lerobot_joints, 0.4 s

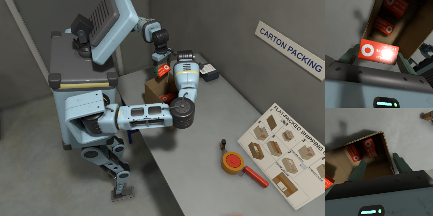R joints 105 20 -85 93 88 -96 58, 474 -60 251, 10 -3 -99, 25 -97 5, 74. L joints 101 40 -80 115 92 -94 18, 409 139 246, 6 -8 -99, -84 -54 -1, 97. Torso joints 505. Base. Camera 100 -816 1066, 20 62 -76, 96 -29 2
{"right_j1.pos": 104.9, "right_j2.pos": 19.9, "right_j3.pos": -85.1, "right_j4.pos": 93.0, "right_j5.pos": 88.4, "right_j6.pos": -96.2, "right_j7.pos": 58.2, "right_grip.pos": 67, "left_j1.pos": 100.8, "left_j2.pos": 39.6, "left_j3.pos": -80.0, "left_j4.pos": 115.0, "left_j5.pos": 91.8, "left_j6.pos": -93.8, "left_j7.pos": 18.1, "left_grip.pos": 88, "t1.pos": 504.7, "forward.pos": 0.0, "left.pos": 0.0, "turn_left.pos": 0.0}

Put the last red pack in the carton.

{"right_j1.pos": 106.3, "right_j2.pos": 35.5, "right_j3.pos": -87.2, "right_j4.pos": 96.8, "right_j5.pos": 84.2, "right_j6.pos": -94.7, "right_j7.pos": 50.7, "right_grip.pos": 67, "left_j1.pos": 103.4, "left_j2.pos": 17.4, "left_j3.pos": -81.8, "left_j4.pos": 96.4, "left_j5.pos": 93.0, "left_j6.pos": -96.9, "left_j7.pos": 13.2, "left_grip.pos": 86, "t1.pos": 504.6, "forward.pos": 0.0, "left.pos": -0.1, "turn_left.pos": 0.0}
